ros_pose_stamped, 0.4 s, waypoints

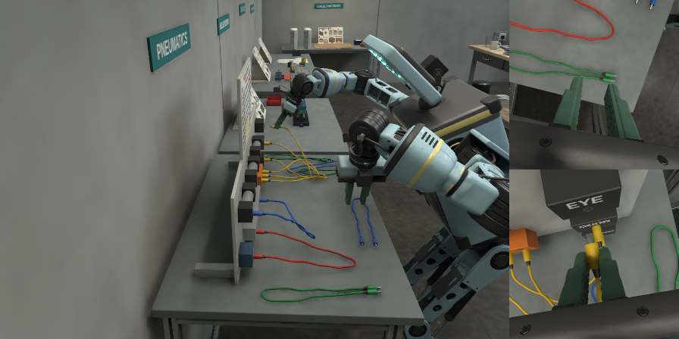R 610 -393 211, 51 1 -86, 0 -100 -1, 13. L 407 416 277, 2 -25 -97, -100 -5 -1, 26. Base. Camera 595 1331 761, 6 -91 -40, -100 -6 -2
right_pose: {position: {x: 0.6097, y: -0.3926, z: 0.2114}, orientation: {x: -0.964, y: 0.000, z: -0.265, w: 0.003}}
right_gripper: {position: 0.0132}
left_pose: {position: {x: 0.4071, y: 0.4159, z: 0.2773}, orientation: {x: 0.719, y: -0.683, z: 0.095, w: 0.084}}
left_gripper: {position: 0.0256}
base: {forward: 0.0000, left: 0.0000, turn_left: 0.000}

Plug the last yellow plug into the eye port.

right_pose: {position: {x: 0.6228, y: -0.3952, z: 0.2134}, orientation: {x: -0.964, y: -0.001, z: -0.265, w: 0.003}}
right_gripper: {position: 0.0000}
left_pose: {position: {x: 0.4072, y: 0.4160, z: 0.2778}, orientation: {x: 0.719, y: -0.683, z: 0.095, w: 0.085}}
base: {forward: -0.0004, left: 0.0000, turn_left: 0.000}
